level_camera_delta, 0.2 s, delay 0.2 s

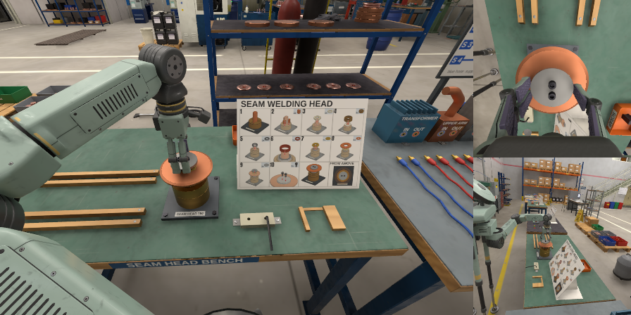R -148 363 431, 0 100 0, -7 0 100, 75. Base. Head -4 40. Camera 537, 0 64 77, 100 0 0

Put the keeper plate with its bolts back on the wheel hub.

R505508500500500500490 B500500500 E499500
